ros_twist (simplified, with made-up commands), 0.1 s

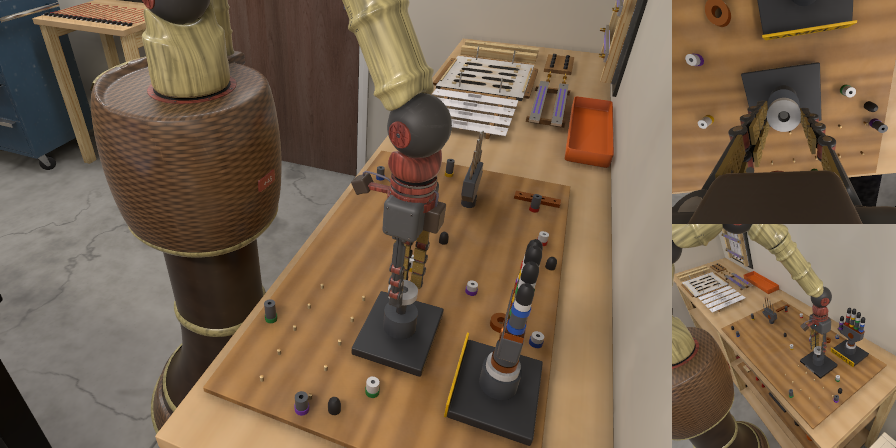R 595 -198 127, 0 0 -100, -2 -100 0, 45. Base. Camera 783 -794 693, -37 72 -58, 89 46 0

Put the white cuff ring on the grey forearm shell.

twist: {linear: {x: 0.002, y: 0.000, z: -0.034}, angular: {x: 0.00, y: 0.00, z: 0.00}}
gripper: {position: 0.041}
cmd_vel: {linear: {x: 0.000, y: 0.000}, angular: {z: 0.00}}
